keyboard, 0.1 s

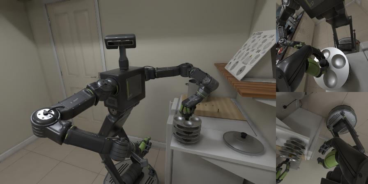R 34 476 579, 60 -5 80, -7 99 11, 17, tips 15 31 124, 23 63 125, 6 63 125, -10 40 66, -21 39 60. L 281 423 739, 1 100 2, 100 -1 3, 24, tips 20 -27 124, 24 -67 125, 6 -66 125, -10 -43 56, -22 -42 51. Base. Camera 1450, -1 34 94, 100 4 0

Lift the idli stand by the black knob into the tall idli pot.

L> r1 e6 x15 thumb -1 0 1
